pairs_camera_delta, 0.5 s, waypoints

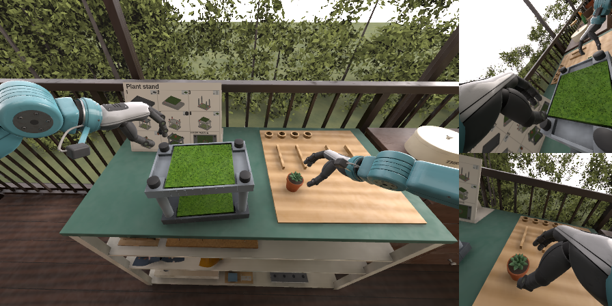R 268 65 580, -48 54 69, 26 -67 70, 76, tips 15 1 124, 24 92 125, 6 92 125. L -193 -42 457, 23 49 84, -63 73 -26, 24, tips 15 -28 124, 24 -66 125, 6 -66 125. Base. Head 0 44. Camera 557, 0 -72 -69

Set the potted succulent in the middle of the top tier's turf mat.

R: position x=-31 y=+37 z=+49 rotation rx=-0.4 ry=+0.3 rz=+0.1 grip=+1 thumb thumb_x=+0 thumb_y=+0 thumb_z=+0 index index_x=+0 index_y=+0 index_z=+0 middle middle_x=+0 middle_y=+0 middle_z=+0 | L: position x=+0 y=+0 z=+0 grip=-1 thumb thumb_x=+0 thumb_y=+0 thumb_z=+0 index index_x=+0 index_y=+0 index_z=+0 middle middle_x=+0 middle_y=+0 middle_z=+0
